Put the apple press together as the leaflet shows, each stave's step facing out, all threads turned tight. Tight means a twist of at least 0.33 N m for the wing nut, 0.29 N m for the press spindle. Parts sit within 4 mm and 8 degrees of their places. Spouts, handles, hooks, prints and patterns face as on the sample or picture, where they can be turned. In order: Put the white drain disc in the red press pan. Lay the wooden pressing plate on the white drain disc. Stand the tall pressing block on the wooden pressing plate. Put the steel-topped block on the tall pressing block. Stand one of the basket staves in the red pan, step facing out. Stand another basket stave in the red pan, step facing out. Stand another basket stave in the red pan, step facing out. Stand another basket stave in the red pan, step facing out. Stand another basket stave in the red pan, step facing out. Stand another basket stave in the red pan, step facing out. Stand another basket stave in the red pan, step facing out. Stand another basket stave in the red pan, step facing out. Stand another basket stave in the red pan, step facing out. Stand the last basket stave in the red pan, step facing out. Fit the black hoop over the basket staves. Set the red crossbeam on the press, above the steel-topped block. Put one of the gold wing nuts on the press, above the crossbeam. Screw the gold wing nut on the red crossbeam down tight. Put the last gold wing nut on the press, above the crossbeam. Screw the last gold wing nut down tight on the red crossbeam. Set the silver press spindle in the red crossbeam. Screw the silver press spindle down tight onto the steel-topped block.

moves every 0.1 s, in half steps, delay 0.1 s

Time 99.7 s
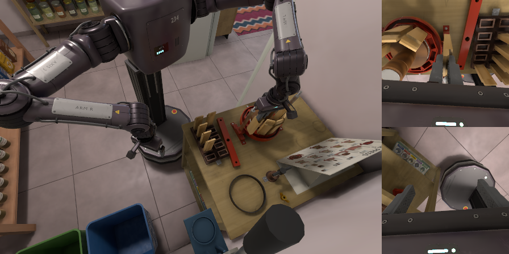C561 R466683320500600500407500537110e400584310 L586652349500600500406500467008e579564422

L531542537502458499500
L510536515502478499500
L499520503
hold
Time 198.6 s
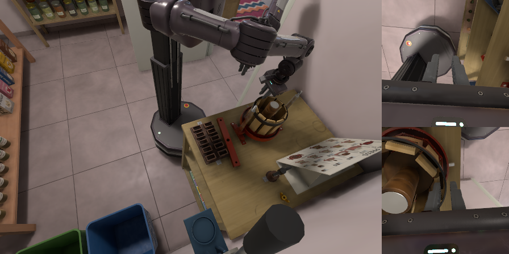C561 R599662387494599512461487591016e541564349 L586678442500600500537500407022e618572498

hold
hold
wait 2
R496500500
hold
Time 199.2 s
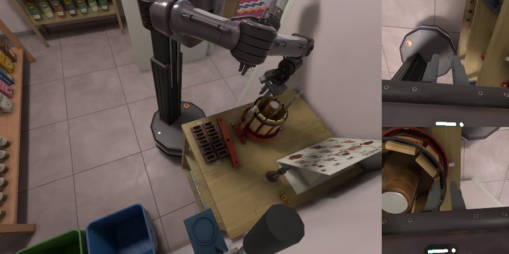C561 R599663387495599511461488591016e542564349 L586678442500600500537500407022e618572498

hold
R492480495497508499500
R483462492496520500529
R456462481493538500500
R426480467491552501500
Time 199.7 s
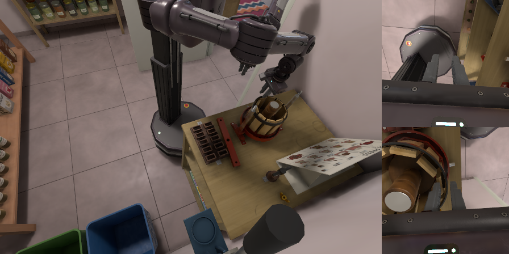C561 R598659387495599510468489594016e540562347 L586678442500600500537500407022e618572498

R408504450491564501500
R401526440492572503500
R405542435494574502500e428530437
R413552432494574502500e429530441
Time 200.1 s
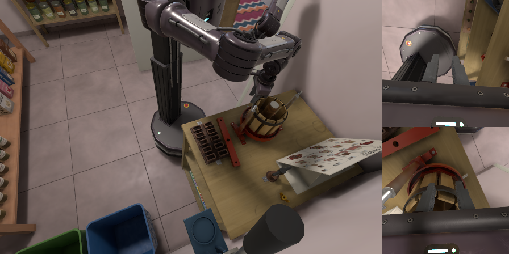C561 R580659376498600505514496599042e527564331 L586678442500600500537500407022e618572498

R419560431494574502500e429536453
R428566430496574500500
R444580432497574499500
R465588439496572498500
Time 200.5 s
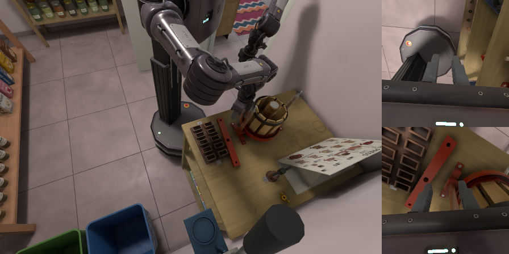C561 R562672361499600501565500576045e510572320 L586678442500600500537500407022e618572498

R492594451497568499500
R512590464498562501500
R514572481498544501500
R507548493499524498500
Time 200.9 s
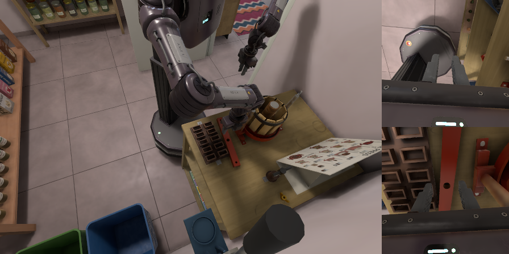C561 R560692350499600500594501533045e505584319 L586678442500600500537500407022e618572498

R502522499499510498500
R497506499
hold
R498498501
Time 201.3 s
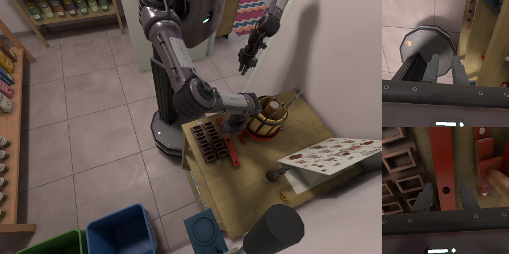C561 R561699349499600500598501522045e506588321 L586678442500600500537500407022e618572498

hold
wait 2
R501496502
Re507494503
hold
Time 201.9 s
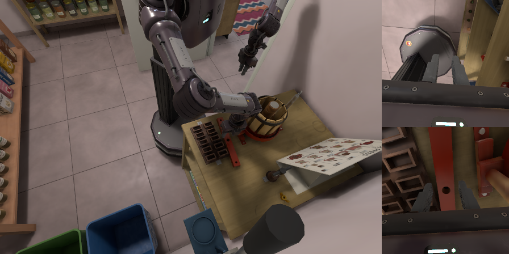C561 R561699349499600500597501522045e506588321 L586678442500600500537500407022e618572498

R498500501
hold
R497502502
R497506502
